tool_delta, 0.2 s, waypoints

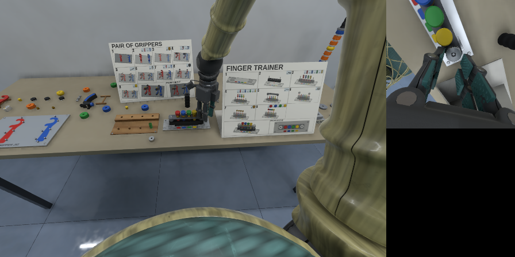R 53 436 513, 0 100 1, 63 -1 78, 31. Base. Head -17 46. Camera 513, 0 72 70, 100 0 0

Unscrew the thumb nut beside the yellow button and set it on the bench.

R500497500500500513491 B500500500
